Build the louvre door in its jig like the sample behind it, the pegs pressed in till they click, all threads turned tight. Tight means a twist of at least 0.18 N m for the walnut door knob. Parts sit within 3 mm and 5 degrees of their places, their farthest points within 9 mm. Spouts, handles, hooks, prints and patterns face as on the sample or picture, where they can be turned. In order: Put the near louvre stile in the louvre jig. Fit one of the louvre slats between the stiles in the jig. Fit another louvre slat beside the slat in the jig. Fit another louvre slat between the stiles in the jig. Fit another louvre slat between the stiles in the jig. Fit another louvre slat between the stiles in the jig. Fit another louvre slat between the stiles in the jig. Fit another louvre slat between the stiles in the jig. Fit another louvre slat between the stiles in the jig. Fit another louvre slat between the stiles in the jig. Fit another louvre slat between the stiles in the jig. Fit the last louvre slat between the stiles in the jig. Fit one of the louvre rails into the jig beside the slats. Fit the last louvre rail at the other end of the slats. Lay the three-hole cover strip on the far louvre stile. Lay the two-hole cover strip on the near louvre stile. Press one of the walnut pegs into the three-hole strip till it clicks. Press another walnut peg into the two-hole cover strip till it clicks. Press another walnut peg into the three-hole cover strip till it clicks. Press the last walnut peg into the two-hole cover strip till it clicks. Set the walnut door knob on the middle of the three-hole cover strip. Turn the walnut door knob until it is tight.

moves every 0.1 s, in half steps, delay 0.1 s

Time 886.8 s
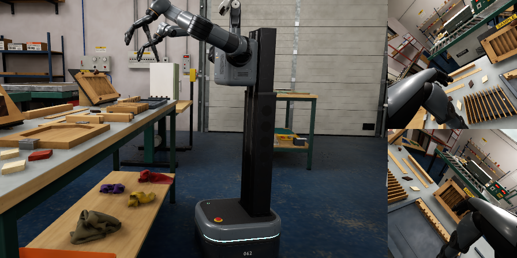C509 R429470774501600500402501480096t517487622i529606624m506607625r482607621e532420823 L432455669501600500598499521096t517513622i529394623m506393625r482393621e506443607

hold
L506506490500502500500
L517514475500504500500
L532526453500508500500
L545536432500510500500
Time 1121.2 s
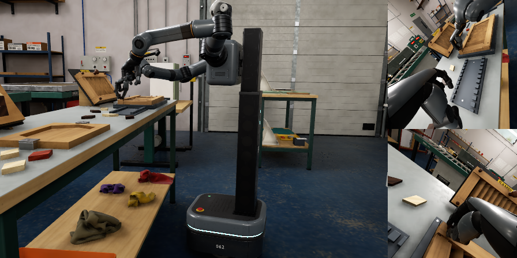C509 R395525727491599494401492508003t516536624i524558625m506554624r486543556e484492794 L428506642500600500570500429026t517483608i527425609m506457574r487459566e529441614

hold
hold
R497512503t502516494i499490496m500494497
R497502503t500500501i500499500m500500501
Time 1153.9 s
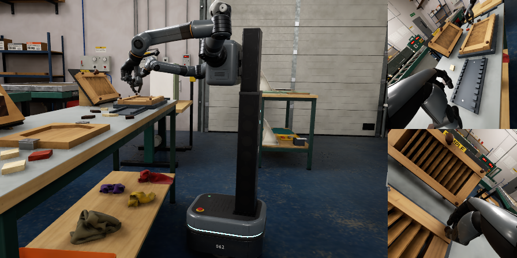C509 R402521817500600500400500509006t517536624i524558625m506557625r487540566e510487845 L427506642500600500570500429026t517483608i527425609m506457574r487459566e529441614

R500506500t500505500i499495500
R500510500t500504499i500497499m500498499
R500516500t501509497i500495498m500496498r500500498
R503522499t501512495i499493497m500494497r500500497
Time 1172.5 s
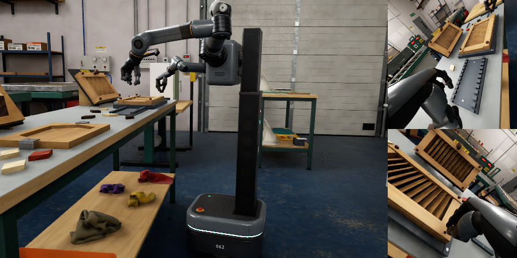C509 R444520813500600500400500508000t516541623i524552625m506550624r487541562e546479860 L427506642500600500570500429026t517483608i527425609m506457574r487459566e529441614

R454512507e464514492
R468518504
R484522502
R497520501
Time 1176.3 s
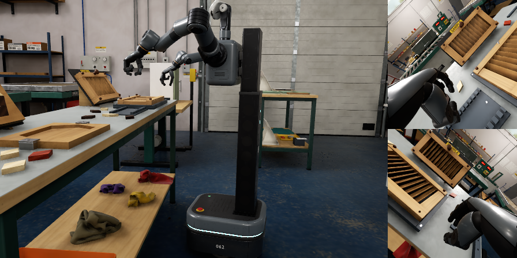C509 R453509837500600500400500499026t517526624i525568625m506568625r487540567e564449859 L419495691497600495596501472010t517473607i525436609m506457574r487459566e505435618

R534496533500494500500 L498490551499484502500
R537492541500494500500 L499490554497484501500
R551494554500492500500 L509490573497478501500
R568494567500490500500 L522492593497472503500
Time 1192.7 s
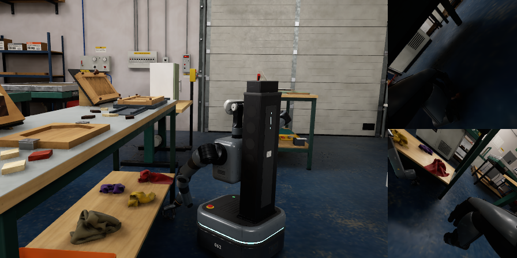C509 R586645875500600500403500524026t517526624i525568625m506568625r487540567e653563802 L457754807493599488598505483009t517471608i526436609m506457574r487459566e488646741

L500502500
hold
hold
L500502500
hold
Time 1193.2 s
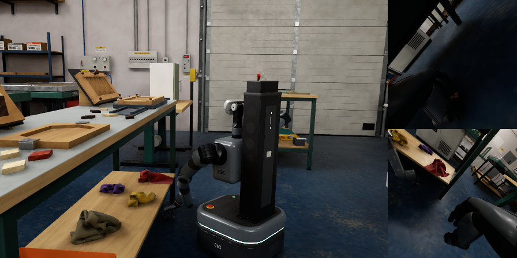C509 R586645875500600500403500524026t517526624i525568625m506568625r487540567e653563802 L457755807493599488598505483009t517471608i526436609m506457574r487459566e489647741

L500502500
hold
hold
L500504500
hold
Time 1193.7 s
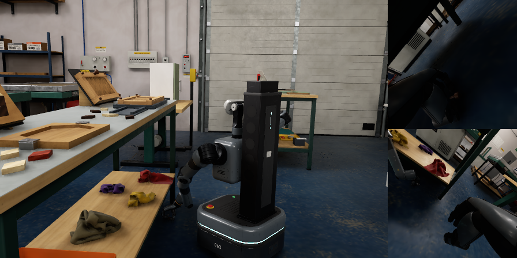C509 R586645875500600500403500524026t517526624i525568625m506568625r487540567e653563802 L457755807493599488598505483009t517471608i526436609m506457574r487459566e490647741

L501506498t501500500
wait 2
L501504498t501498500i500503500
Lt501496501i500505500
hold
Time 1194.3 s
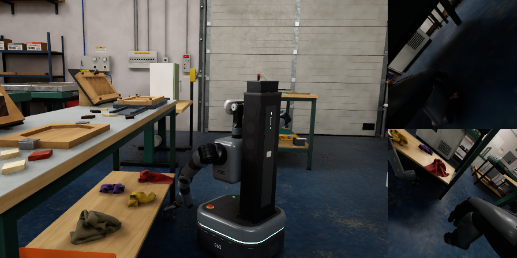C509 R586645875500600500403500524026t517526624i525568625m506568625r487540567e653563802 L457755807493599488598505483009t517472607i526436609m506457574r487459566e490647741

Li500505500
Li500505500
Li500505500
Lt501502500i500505500
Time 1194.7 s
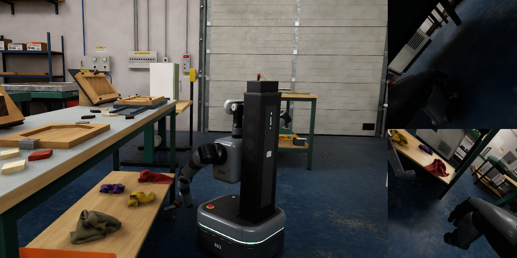C509 R586645875500600500403500524026t517526624i525568625m506568625r487540567e653563802 L457755807493599488598505483003t517469607i525442609m506457574r487459566e490647741

Li500505500
Lt501501500i500502500
Lt500497500i500501499
Lt500495499i500501498m500500497r500500497
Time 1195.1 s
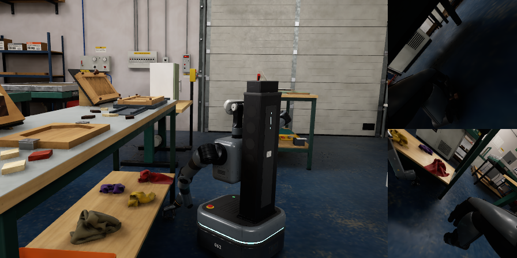C509 R586645875500600500403500524026t517526624i525568625m506568625r487540567e653563802 L457755807493599488598505483002t517470607i524447609m506457574r487459566e490648741

L501498498i500502499
L499490497t501496500m500500497r500500497
L500484500i500502500m500500497r500500497
L502480501m500500497r500500497
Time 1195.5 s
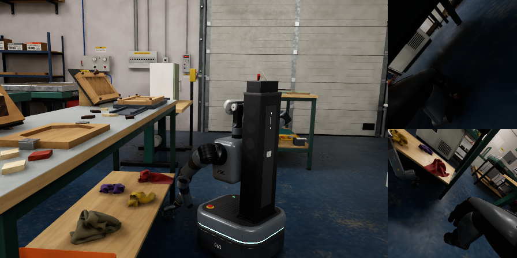C509 R586645875500600500403500524026t517526624i525568625m506568625r487540567e653563802 L457755807493599488598505483000t517467606i524448608m506456572r487459563e488647741

L508476501t500498500m500500497e474472505
L511474500r500499499
L513476499
L513482499i500502499
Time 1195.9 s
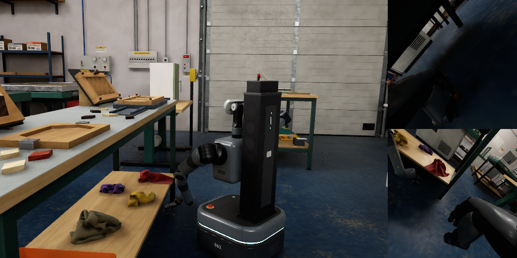C509 R586645875500600500403500524026t517526624i525568625m506568625r487540567e653563802 L458750807493599488598505483000t517466607i524448608m506456568r487459560e483641741

L506490500
hold
hold
L520500498
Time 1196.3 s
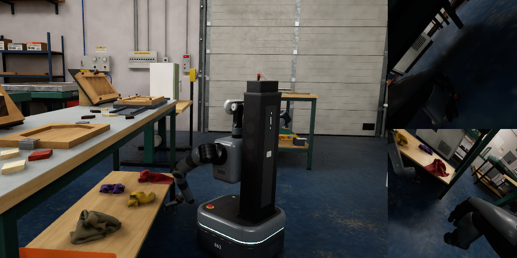C509 R586645875500600500403500524026t517526624i525568625m506568625r487540567e653563802 L460747807493599488598505483000t517466607i524449608m506456568r487458560e481639741

L543498496
L561494495
L574488494
L580482494e504490512
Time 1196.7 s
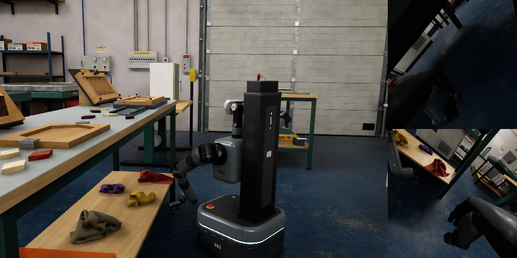C509 R586645875500600500403500524026t517526624i525568625m506568625r487540567e653563802 L468747806493599488598505483000t517466607i524449608m506456568r487458560e481639741

L578478495e505488515
L569478496e506492511
L558480496t501497499i500503499e507494509
L543486496t501498499i500502499
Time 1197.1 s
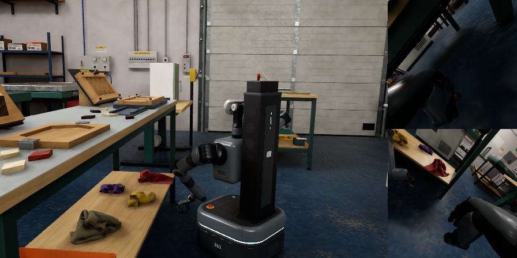C509 R586645875500600500403500524026t517526624i525568625m506568625r487540567e653563802 L484742805493599488598505483000t517466607i524449608m506456568r487458560e481637744

L528492496
L513496499m500500501
hold
hold
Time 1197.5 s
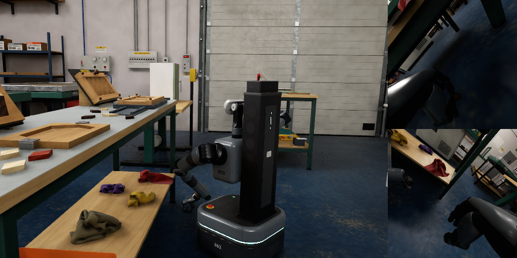C509 R586645875500600500403500524026t517526624i525568625m506568625r487540567e653563802 L491740804493599488598505483000t517466607i524449608m506456568r487458560e482637745

hold
hold
R500496500 L500496500
R500488500e500488500 L500486500e500486500
R500478500e499476502 L500478500e500476500
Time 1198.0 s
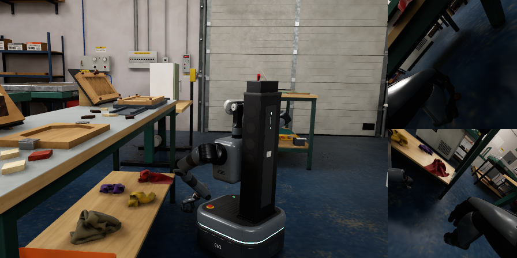C509 R586644875500600500403500524026t517526624i525568625m506568625r487540567e653563802 L491739804493599488598505483000t517466607i524449608m506456569r487458560e482636745

R500470500e499468502 L498470499e502468501
R500462500e500462500 L500464500e500462500
R500454500e501458498 L500454500e498456499
R500448500e502456496 L500448500e494454500
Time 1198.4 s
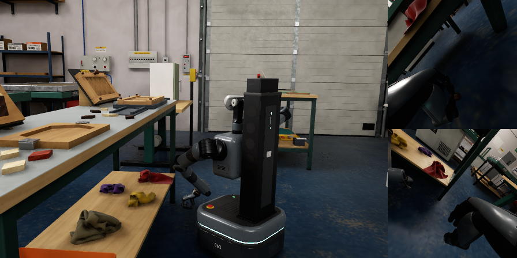C509 R586637875500600500403500524026t517526624i525568625m506568625r487540567e653556802 L491732804493599488598505483000t517466607i524449608m506456569r487458560e482630745

R500450500e501458498 L500450500e496454500
R500454500e501458498 L500456500e498456499
R500458500e500458500 L500458500e500458500
R500460500e500458500 L500458500e500460500
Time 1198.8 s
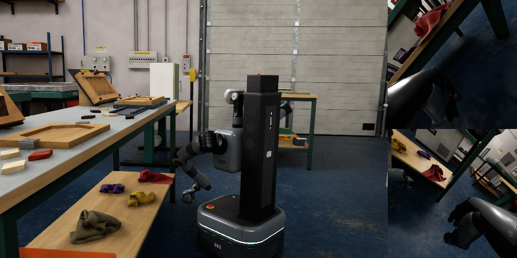C509 R586626875500600500403500524026t517526624i525568625m506568625r487540567e653547801 L491721804493599488598505483000t517466607i524449608m506456569r487458560e481620745

R500462500e500458500 L500460500e502460501
R500460500e500458500 L498460499e500460500
R500458500e500458500 L500458500e500458500
R500458500e500458500 L500458500e500458500
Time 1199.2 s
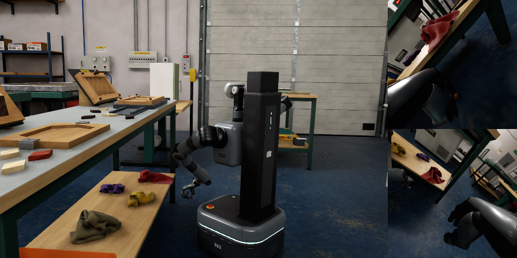C509 R586618875500600500403500524026t517526624i525568625m506568625r487540567e653538802 L491713804493599488598505483000t517466607i524449608m506456569r487458560e481611745

R500456500e501458498 L500458500e500458500
R501458498e500460500 L500460500e500460500
R501462498e500460500 L500462500e500460500
R500464500e499462502 L500462500e502462501
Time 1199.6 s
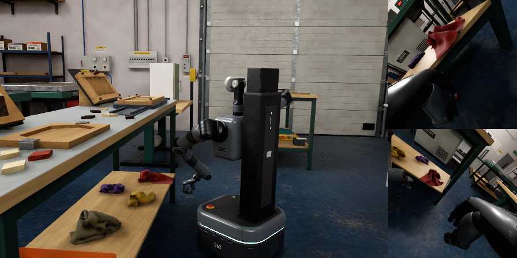C509 R586608875500600500403500524026t517526624i525568625m506568625r487540567e653529801 L491703804493599488598505483000t517466607i524449608m506456569r487458560e481602745

R500460500e500460500 L500460500e500460500
R500458500e500460500 L500460500e500460500
R500458500e500460500 L500458500e500460500
R500462500e499460502 L500460500e500460500
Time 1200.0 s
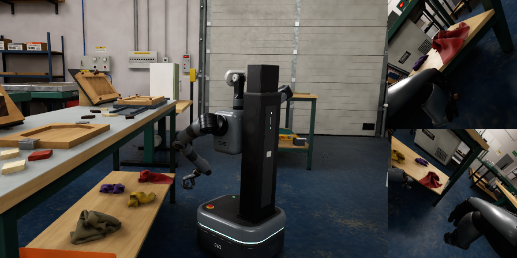C509 R586600875500600500403500524026t517526624i525568625m506568625r487540567e653520801 L491696804493599488598505483000t517466607i524449608m506456569r487458560e481593745

R500462500e500460500 L500462500e500460500
R498460499e500462500 L500462500e500462500
R500460500e500462500 L500462500e500462500
R500462500e500462500 L500462500e500462500
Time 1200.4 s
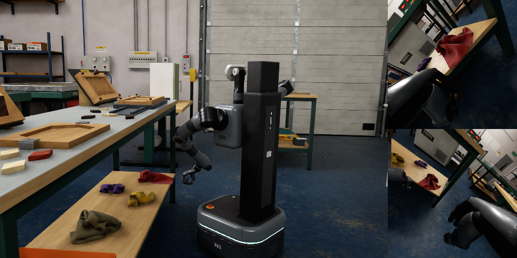C509 R586591875500600500403500524026t517526624i525568625m506568625r487540567e653512801 L491686804493599488598505483000t517466607i524449608m506456569r487458560e481584745

R500464500e500462500 L500462500e500462500
R500464500e500462500 L500462500e501462498
R500462500e500462500 L500462500e501462498
R500460500e500462500 L500462500e500462500
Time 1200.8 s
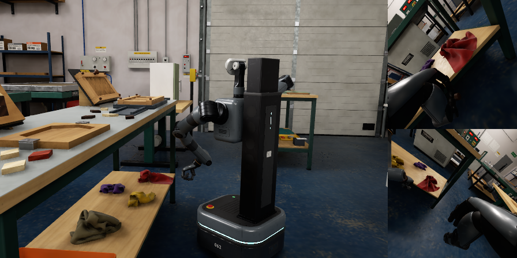C509 R586583875500600500403500524026t517526624i525568625m506568625r487540567e653503802 L491678804493599488598505483000t517466607i524449608m506456569r487458560e481576745

R500464500e500462500 L500466500e502464501
R501474498e500464504 L500474500e506468500
R500482500e500472504 L500482500e506476500
L500490500
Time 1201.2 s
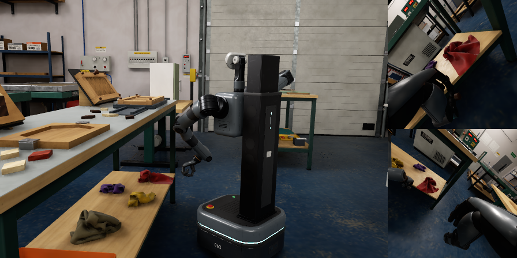C509 R586576875500600500403500524026t517526624i525568625m506568625r487540567e653495802 L491671804493599488598505483000t517466607i524449608m506456569r487458560e482568745

hold
hold
L500498500
hold
hold
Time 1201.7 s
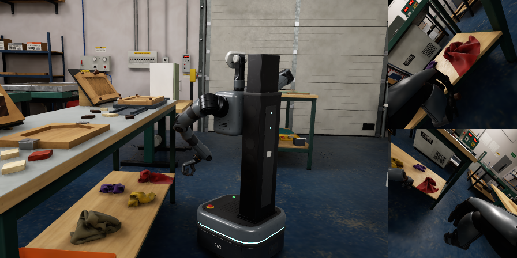C509 R586576875500600500403500524026t517526624i525568625m506568625r487540567e653494802 L491670804493599488598505483000t517466607i524449608m506456569r487458560e482567745

R501496498 L500496500
R501488498e500490500 L500490500e500490500
R498480499e500480500 L500480500e500480500
R500472500e499470502 L500472500e502472501
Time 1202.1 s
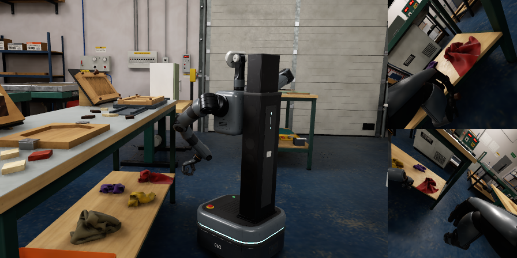C509 R586574875500600500403500524026t517526624i525568625m506568625r487540567e653493802 L491669804493599488598505483000t517466607i524449608m506456569r487458560e482566745

R500464500e499464502 L500466500e500464500
R500456500e500460500 L500458500e498460499
R500450500e502460496 L500450500e494456498
R500452500e502460496 L500450500e494456500
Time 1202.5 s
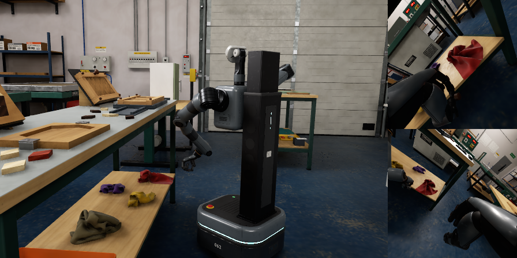C509 R586565875500600500403500524026t517526624i525568625m506568625r487540567e653485802 L491661804493599488598505483000t517466607i524449608m506456569r487458560e482559745

R500458500e501460498 L500458500e498458499
R500460500e500460500 L500462500e500460500
R500460500e500460500 L500460500e500460500
R500458500e500460500 L500458500e498460499
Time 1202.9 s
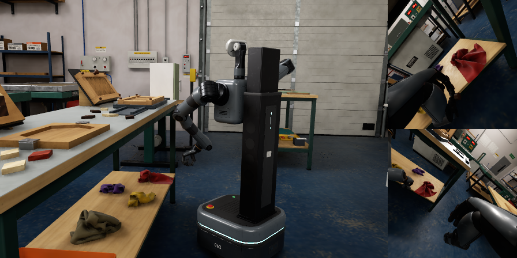C509 R586556875500600500403500524026t517526624i525568625m506568625r487540567e653477802 L491651804493599488598505483000t517466607i524449608m506456569r487458560e481550745

R500460500e500460500 L500460500e500460500
R501462498e500460500 L500462500e500462500
R501464498e500462500 L500464500e500462500
R500462500e500462500 L500462500e500462500
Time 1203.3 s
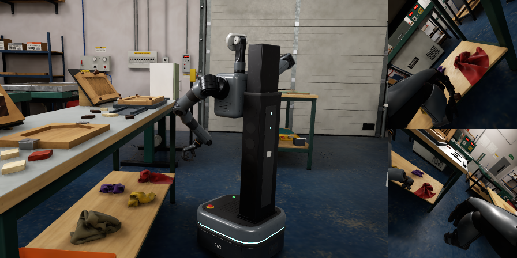C509 R586547875500600500403500524026t517526624i525568625m506568625r487540567e653468801 L491642805493599488598505483000t517466607i524449608m506456569r487458560e481541745

R500462500e501462503 L500462500e500462500
R500460500e500460500 L501458498e498460499
R500458500e500460500 L501458498e498458499
R500460500e500460500 L498460499e500460500
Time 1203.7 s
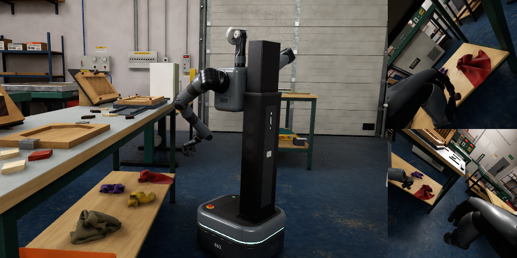C509 R586539875500600500403500524026t517526624i525568625m506568625r487540567e653460801 L491634804493599488598505483000t517466607i524449608m506456569r487458560e481533745

R500462500e499460502 L498464499e502462501
R500460500e500460500 L500460500e500460500
R500460500e500460500 L500460500e500460500
R501460498e500460500 L500460500e500460500
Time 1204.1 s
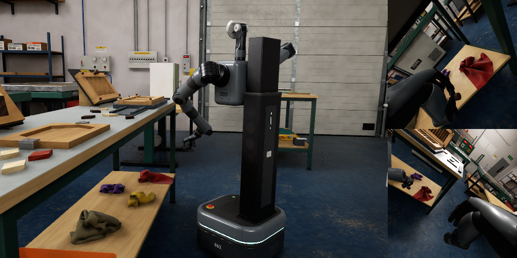C509 R586530875500600500403500524026t517526624i525568625m506568625r487540567e653451802 L491625804493599488598505483000t517466607i524449608m506456569r487458560e481524745

R498458499e500460500 L500460500e500460500
R500458500e500460500 L500458500e500460500
R500462500e500460500 L500460500e500460500
R500462500e500462500 L500460500e500460500
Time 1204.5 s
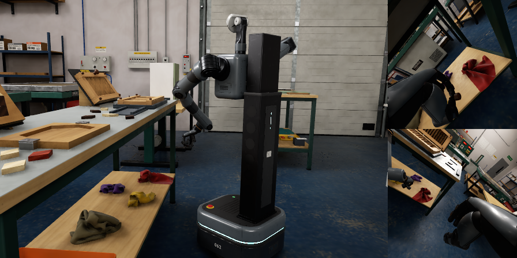C509 R586521875500600500403500524026t517526624i525568625m506568625r487540567e653442801 L491616804493599488598505483000t517466607i524449608m506456569r487458560e481515745

R500460500e500462500 L500460500e500460500
R500462500e500462500 L500464500e502462501
R500462500e500462500 L500462500e500462500
R501462498e500462500 L500462500e501464498
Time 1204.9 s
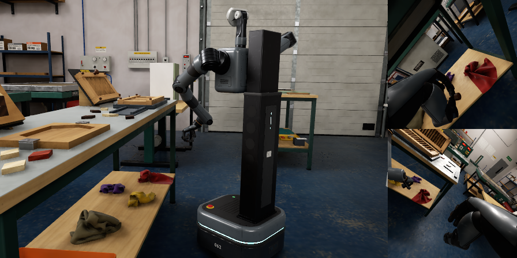C509 R586513875500600500403500524026t517526624i525568625m506568625r487540567e653434802 L491608804493599488598505483000t517466607i524449608m506456569r487458560e481506745

R501464498e499460502 L500466500e503464499
R498474499e500462504 L500474500e508468501
R498484499e500476504 L500484500e506478500
R500492500 L500492500
